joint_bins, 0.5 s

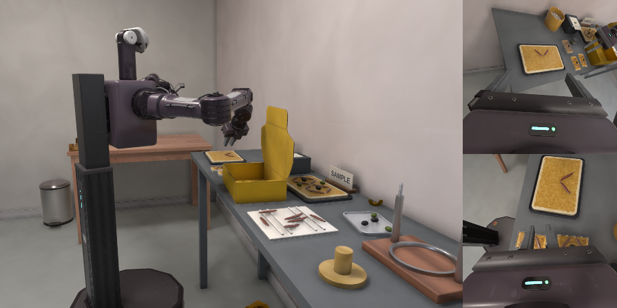R joints 86 77 -79 117 -62 28 -123, 444 -186 125, 10 66 -75, 99 -15 0, 21. L joints 29 88 -7 122 -57 27 -76, 470 226 233, 42 -66 -62, -65 -70 31, 110. Torso joints 674. Base. Camera -441 -1415 394, 58 79 -21, 81 -59 1

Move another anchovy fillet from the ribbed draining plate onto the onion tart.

127 223 135 160 133 143 134 49 128 127 127 128 128 128 127 255 128 128 128 128
